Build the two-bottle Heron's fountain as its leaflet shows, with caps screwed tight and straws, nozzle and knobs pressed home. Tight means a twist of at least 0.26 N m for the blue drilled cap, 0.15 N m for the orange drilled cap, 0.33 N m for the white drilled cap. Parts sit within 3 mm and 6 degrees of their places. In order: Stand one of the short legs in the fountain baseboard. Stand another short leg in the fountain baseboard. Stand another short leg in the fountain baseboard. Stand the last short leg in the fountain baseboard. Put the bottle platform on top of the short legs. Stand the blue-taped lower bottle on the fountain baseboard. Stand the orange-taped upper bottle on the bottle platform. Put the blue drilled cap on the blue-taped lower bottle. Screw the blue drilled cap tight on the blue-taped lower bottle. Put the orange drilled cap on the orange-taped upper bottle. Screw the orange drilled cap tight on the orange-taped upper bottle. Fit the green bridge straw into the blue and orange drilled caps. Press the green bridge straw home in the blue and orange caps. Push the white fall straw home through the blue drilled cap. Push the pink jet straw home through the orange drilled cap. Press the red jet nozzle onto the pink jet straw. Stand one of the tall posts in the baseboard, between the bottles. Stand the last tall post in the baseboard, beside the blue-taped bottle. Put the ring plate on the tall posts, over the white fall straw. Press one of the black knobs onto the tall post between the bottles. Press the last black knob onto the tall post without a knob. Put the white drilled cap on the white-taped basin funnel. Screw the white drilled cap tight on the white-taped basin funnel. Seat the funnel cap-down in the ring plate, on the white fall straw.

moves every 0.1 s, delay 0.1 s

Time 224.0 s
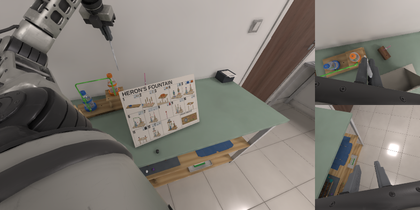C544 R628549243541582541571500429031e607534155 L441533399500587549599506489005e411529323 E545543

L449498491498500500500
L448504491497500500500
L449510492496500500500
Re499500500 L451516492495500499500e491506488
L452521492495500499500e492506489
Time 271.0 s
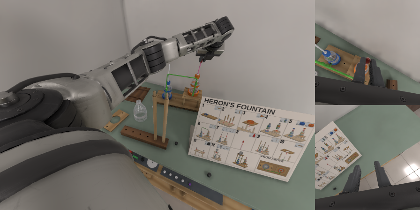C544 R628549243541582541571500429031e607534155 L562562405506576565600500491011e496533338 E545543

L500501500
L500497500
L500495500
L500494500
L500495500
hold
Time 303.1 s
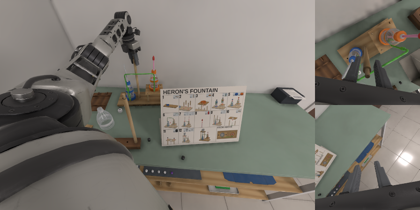C544 R628549243540582541571500429031e607535155 L467572417511599512574500433031e447538342 E545543

hold
hold
hold
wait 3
L498485498500500500503
L497470495500501500500
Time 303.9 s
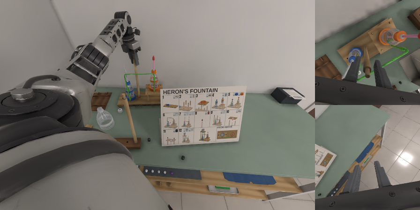C544 R628549243540582541571500429031e607535155 L467572417511599512574500433031e447538342 E545543

L496461488500505500500
L497460480500511500500e485489496
Re499497497 L499469467500517500500
L500481454500520500500
L501489448500522500500e454503480
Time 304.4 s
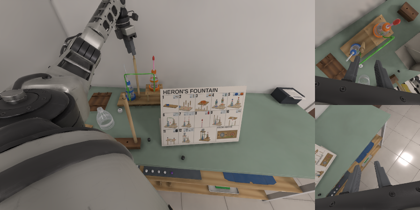C544 R628550243540582541571500429031e607534155 L466553407513599511563500422034e440533341 E545543

L502492445499522499500e455495477
L503493444498521499500e460490476
L503494445499521499500
L503495445499521499500
L503494444499522499500
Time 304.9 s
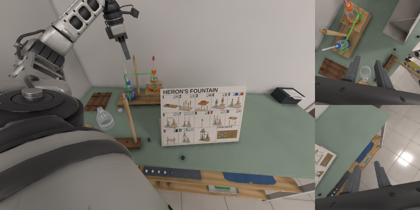C544 R628549243540582541571500429031e607534155 L467548378516598506527501404034e417530328 E545543

L504495445499522500500
L504496445499521500500
L503497445498521499500
L503497445499521499500
L504499445499522499500
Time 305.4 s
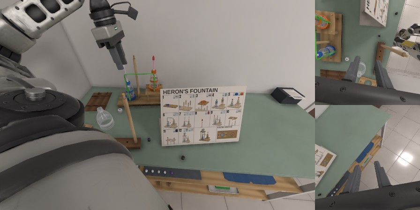C544 R628549243540582541571500429031e607534155 L469546348517599499488501401034e404521314 E545543

L505503448499522499500
L505512460499519499500
L504518474499515500500
L503512488499509500500
L501504497
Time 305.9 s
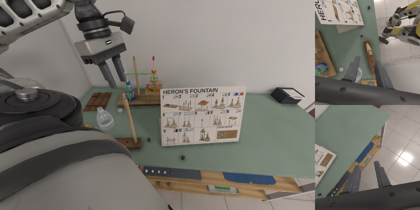C544 R628549243540582541571500429031e607534155 L471550325515599492453501412034e399520305 E545543

hold
hold
L503511499
L505524497500499500500
L505531497
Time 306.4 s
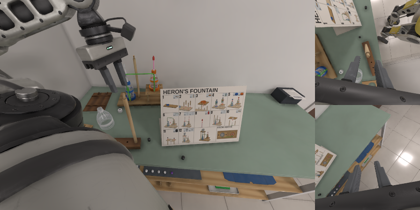C544 R628549243540582541571500429031e607534155 L472553324516598492451500413034e398519304 E545543

L504531497
L504526498
L503519498
L502510499
L500503500
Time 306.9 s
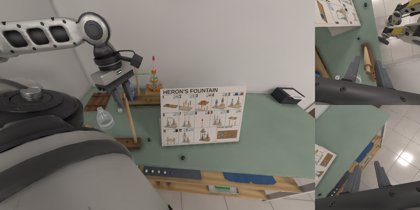C544 R628549243540582541571500429031e607534155 L474568322515598491451500413034e398518303 E545543

hold
hold
L500500500500500500466
hold
hold
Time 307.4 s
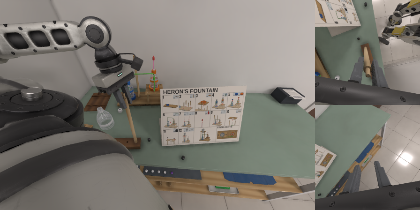C544 R628549243540582541571500429031e607534155 L474568322515598492452500413014e398518303 E545543

hold
L500498500
L500488500
L499477502500498500500
L496471512500490500500
L491471523500480500500
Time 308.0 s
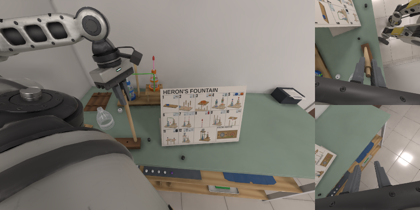C544 R628549243540582541571500429031e607534155 L474563322516598492453500412014e398518303 E545543

L486475535500475500500
L482480544500474500500
L481485549500474500500
L480488550500474500500
L479491550501475500500e506503512
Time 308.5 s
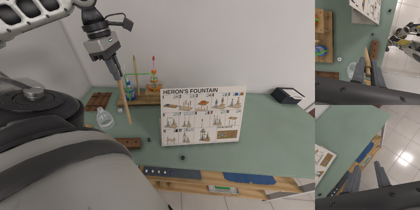C544 R628549243540582541571500429031e607534155 L466550342518598499495500400014e399517304 E545543

L479493550501475501500
L479495550501474501500
L479497551501474501500
L478499552501474500500
L478501552501475500500
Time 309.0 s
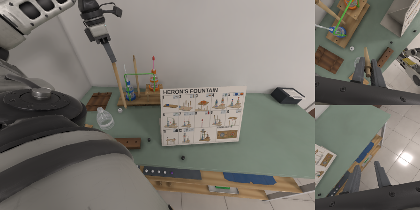C544 R628549243540582541571500429031e607534155 L454546370516598507543500410014e404519313 E545543

L479503552501475501500
L479505551501474501500
L478508551501474501500
L479510550501474501500
L481514547501473501500
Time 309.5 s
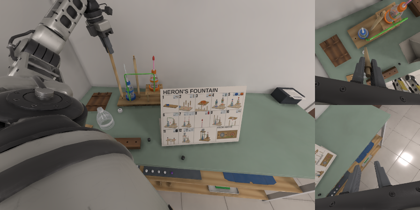C544 R628549243540582541571500429031e607534155 L442548397512598514580499440014e420532330 E545543

L483516542501474502500
L488518528501480502500
L494517514501487502500
L496511506501494501500
L499503503501498500500
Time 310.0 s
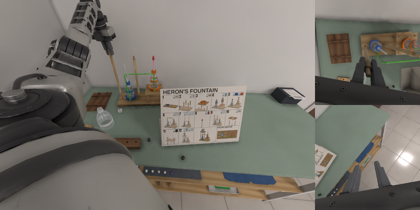C544 R628549243540582541571500429031e607534155 L434558415504598517597500477014e436532339 E545543

hold
L501499500
hold
hold
L499508500
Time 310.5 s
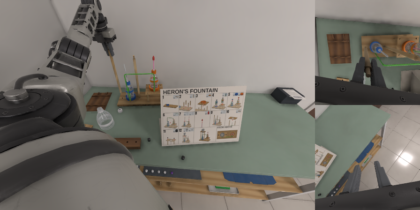C544 R628549243540582541571500429031e607534155 L434559415504598518598500478014e436532339 E545543

L499516500
L499517500499500500500
L499514500
L501511500
L500508500
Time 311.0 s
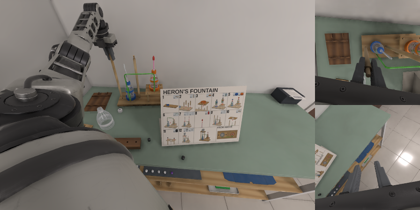C544 R628549243540582541571500429031e607534155 L434565415504598517598500478014e434536338 E545543

L500506500
L500504500
L500504500
L500505500
L500504500
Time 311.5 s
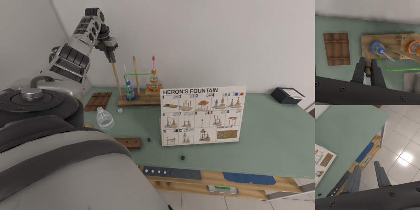C544 R628549243540582541571500429031e607534155 L434569416504598517598500478014e433537338 E545543

hold
hold
L500505500
L500509500
hold
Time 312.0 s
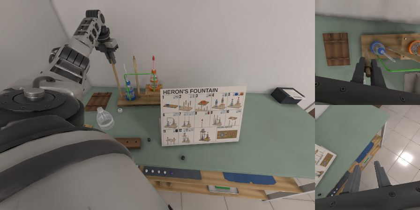C544 R628549243540582541571500429031e607534155 L434570416504598517598500478014e433538338 E545543

L500502499
hold
hold
L500502500500500500517
hold
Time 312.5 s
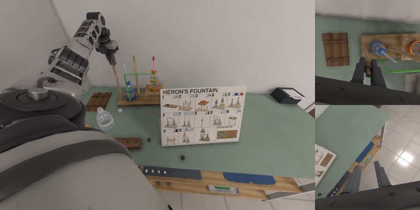C544 R628549243540582541571500429031e607534155 L434571416504598518598500478014e432539337 E545543

hold
hold
hold
hold
hold
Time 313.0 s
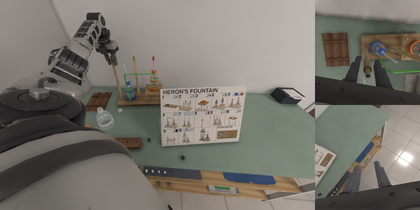C544 R628549243540582541571500429031e607534155 L434572415504598518598500478031e431539337 E545543

hold
L499487498
L499474496
L499466494
L499464494
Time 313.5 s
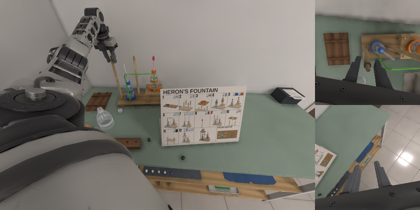C544 R628549243540582541571500429031e607534155 L433566415504598518598500478031e432537337 E545543

L499467497
L499475500
L500486501
hold
L500500500
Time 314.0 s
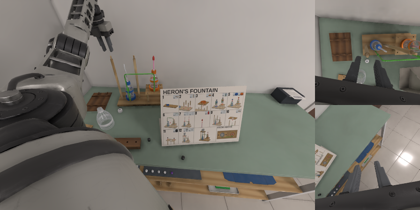C544 R628549243540582541571500429031e607534155 L433551413504598517598500478031e436530339 E545543

hold
B500500502
B500500511
B500500528
R499500501 L498500500 B500500544
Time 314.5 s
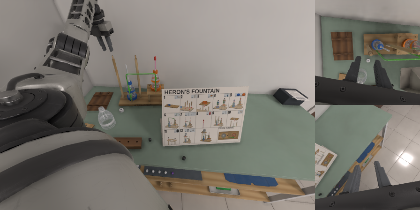C544 R628549243540582541571500429031e606534153 L433551413504598517598500478031e437530340 E545543

B500500551
B500500546
B500500533
B500500515
R501500499 L502500500
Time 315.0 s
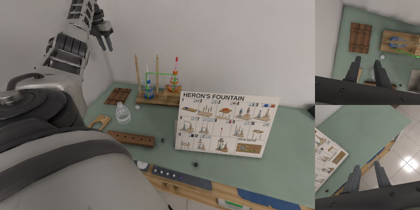C544 R627549243540582541571500429031e607534154 L433551413504598517598500478031e437530340 E545543

hold
L501500500
hold
hold
L496509489496501501540
L491520478492502502540
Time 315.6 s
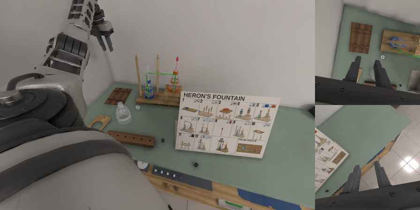C544 R628549243540582541571500429031e607534155 L433551413504598517598500478031e436530339 E545543

L487527473492502503540e467513484
L487530471492502502540e460504477
L488532469492502502537e459491473
L488533469492502502500
L489535469491502501500
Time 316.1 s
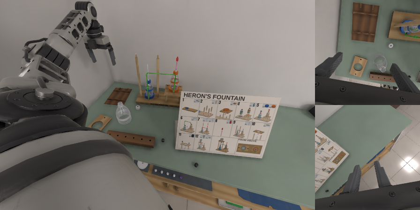C544 R628549243540582541571500429031e607534155 L427566399499600504597502474110e419533329 E545543

L488537468491502501500
L487540467491502502500
L487542468491502502500
L488542470491502502500
L488542471492502502500
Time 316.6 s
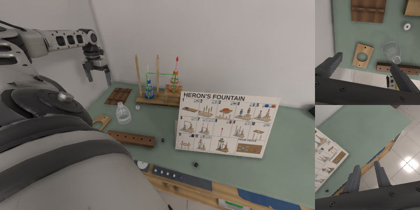C544 R628549243540582541571500429031e607534155 L421587382495599487595501470110e409521320 E545543

L488542471492502502500
L489543472491502503500
L490544473491502503500
L490544475492502502500
L490541477493502502500
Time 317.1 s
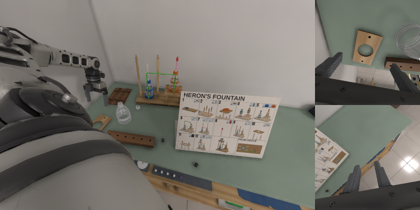C544 R628549243540582541571500429031e607534155 L415611366489595472594501467110e409523321 E545543

L492536480494502502500
L495526486496501502500
L497513494498501501500
L499503499
L500500500500500500500
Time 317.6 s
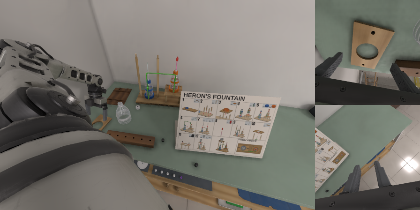C544 R628549243540582541571500429031e607534155 L411627358485592463593500464110e412530324 E545543

hold
hold
L499509498
L498519495499500500500
L497523493
L496523492
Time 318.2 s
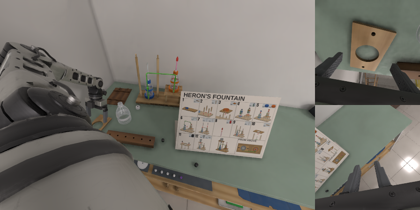C544 R628549243540582541571500429031e607534155 L410631357485591462593500464110e412533324 E545543

L496519492
L498514493
L499507497
hold
hold
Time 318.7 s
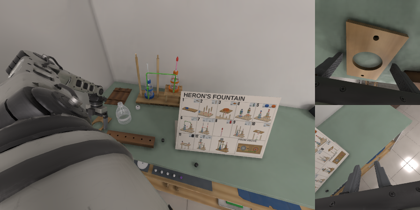C544 R628549243540582541571500429031e607534155 L409640353486591462593500464110e414537325 E545543

L500500500
hold
L500500500500500500460
L500500500500500500460
L500500500500500500460
L500500500500500500490
L500500500500500500490
L500500500500500500490
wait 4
L499484501500503500500
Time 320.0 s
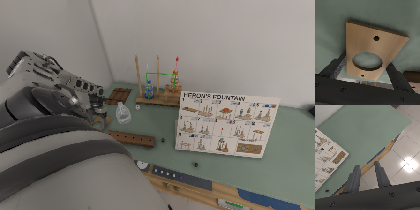C544 R628549243540582541571500429031e607534155 L409640353485591462593500464091e414537325 E545543

L498467502500507500500
L495455504500510500500
L493451505499513500500
L492449508500514500500
L491449508500514500500
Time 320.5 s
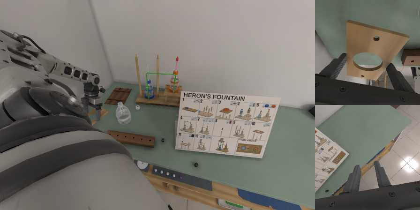C544 R628549243540582541571500429031e607534155 L407620355479591465585500448091e410524321 E545543

L490449508499514500500
L490449508499514500500e494477484
L491449508500514500500
L490449508500514500500
L490450509500514500500
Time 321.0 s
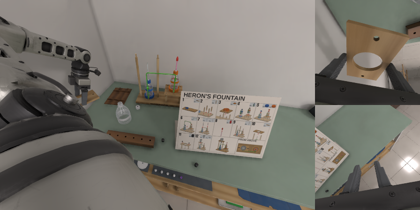C544 R628549243540582541571500429031e607534155 L401591359470591473568500427091e407509313 E545543

L491452509500514500500
L492459507500513500500
L494469505500512500500
L497483503
L499495502500502500500
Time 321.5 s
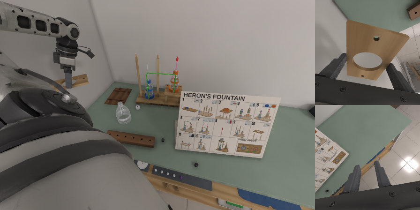C544 R628549243540582541571500429031e607534155 L397569363465592481548500412091e406500306 E545543

hold
hold
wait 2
L501500500
hold
hold
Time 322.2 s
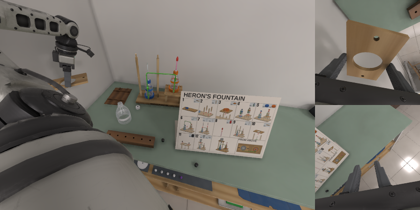C544 R628549243540582541571500429031e607534155 L397569363465592481548500412091e406499305 E545543

hold
B500500496
B500500486
B500500473
R501500499 L502500500 B500500459
B500500447
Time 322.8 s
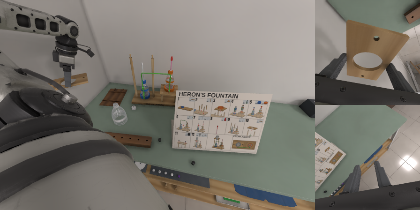C544 R628549243540582541571500429031e608534156 L397569363465592481548500412091e405500304 E545543

R500500499 B500500438
L501499501 B500500432
R500500499 B500500428
B500500428
B500500431
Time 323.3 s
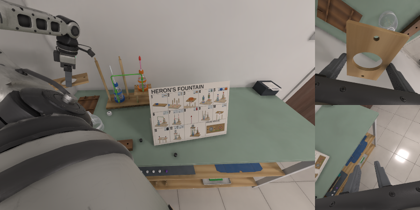C544 R628549242540582541571500429031e608534157 L398569364465591481548500412091e404500303 E545543

B500500438
B500500447
B500500458
R500500501 L499500499 B500500471
B500500485
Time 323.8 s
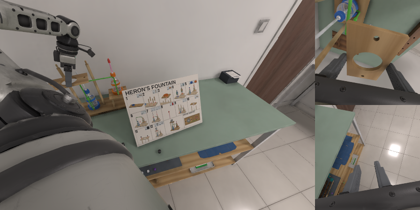C544 R628549242540582541571500430031e607534155 L398569364464591481548500412091e405500305 E545543

R499500502 L498500499
R499500501
hold
L500500500
hold
hold
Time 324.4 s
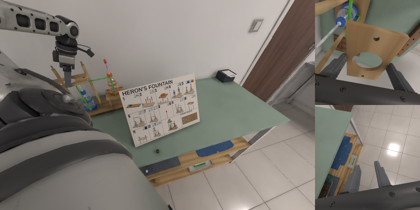C544 R627549243540582541571500429031e607534155 L397569363465592481548500412091e406499305 E545543

L500495502
L499490504499501499500
L498487506
L498487507499501499500
L499492504
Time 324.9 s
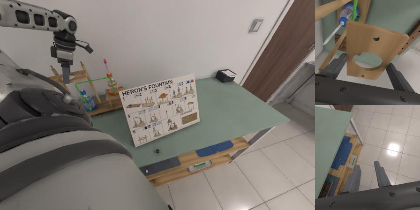C544 R628549243540582541571500429031e607534155 L397565365465592480547499412091e406500306 E545543

hold
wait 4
L499499500
hold
hold
hold
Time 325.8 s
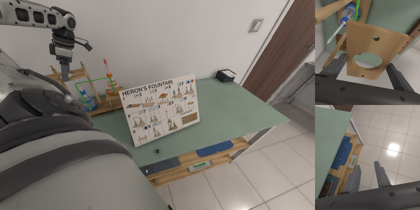C544 R628549243540582541571500429031e607534155 L396563366466592480547498412091e407500307 E545543

L497489507499501500500
L493477516499502499500
L487472525500503499500
L483474530500503500500
L484484530501503501500
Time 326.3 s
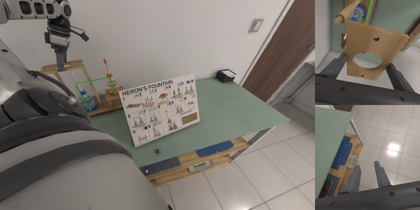C544 R627549243540582541571500429031e607534155 L392553374466592480544497410091e409501312 E545543

L486494528502503501500
L488500526502503502500
L491508520502502502500
L495513514
L498508508
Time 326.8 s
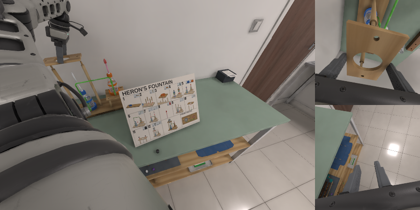C544 R627549243540582541571500429031e607534154 L386553387464592484540499408091e418508325 E545543

L499502503501501500500
hold
hold
L502502501499500502500
L503503502499500503500
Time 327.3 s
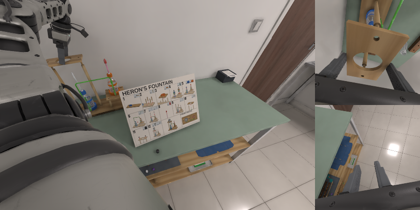C544 R628549243540582541571500429031e607534155 L386554389464592485539500408091e419510326 E545543

L502502501
L501502500
L500504500
L500506500
L500507500
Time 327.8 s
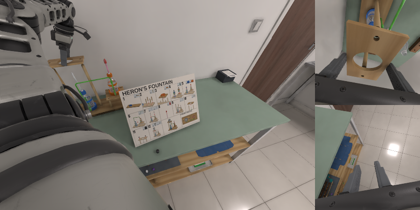C544 R628549243540582541571500429031e607534155 L387556389462591484539501408091e420510327 E545543

L500506500
hold
hold
hold
L500504500
L500508500
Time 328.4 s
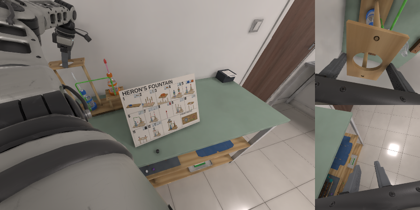C544 R628549243540582541571500429031e607534155 L387558389462591484539501408091e419511326 E545543

L500509500
L500507500
L500504500
hold
hold
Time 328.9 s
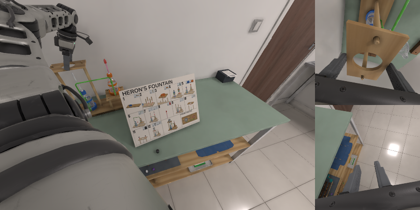C544 R627549243540582541571500429031e607534155 L387561389462591485539501408091e418513326 E545543

L499502500499500500517
hold
L500502500
hold
hold
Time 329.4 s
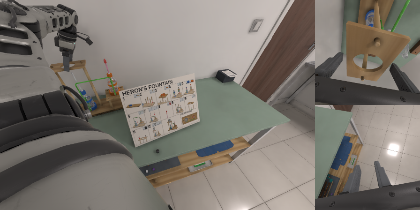C544 R628549243540582541571500429031e607534155 L387562389462591484539500408108e418513327 E545543

hold
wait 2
L506487500
L513476498
L515478491e495482488
L513487483e489479480
